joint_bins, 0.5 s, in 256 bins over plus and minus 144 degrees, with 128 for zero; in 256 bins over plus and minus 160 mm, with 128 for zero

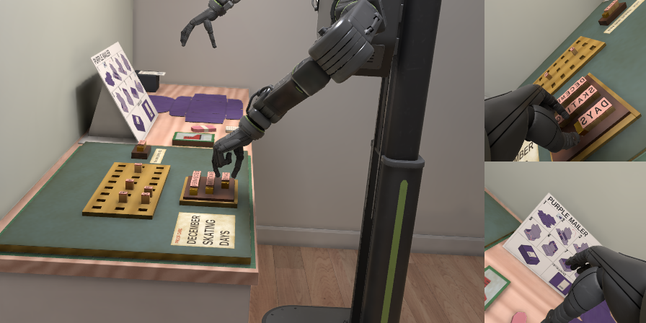R joints -15 133 -7 121 78 -21 60, 475 -352 1100, 0 0 -100, 100 0 0, 81, tips 13 -10 103, 18 89 104, 3 90 105, -11 90 102, -24 88 86. L joints 68 76 -117 133 6 -56 93, 363 263 875, 0 0 -100, -100 1 0, 14, tips 13 -21 105, 12 -59 106, 6 -37 55, -8 -36 48, -18 -35 44. Torso joints 798. Base. Camera 359 1654 1343, -2 -95 -30, -100 0 6

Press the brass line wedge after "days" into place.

128 128 128 128 128 128 128 255 128 128 128 128 128 128 128 128 128 128 128 128 128 128 128 128 128 128 128 128 128 128 37 128 128 128 128 128 128 127 129 132 128 129 133 129 129 132 128 128 128 128
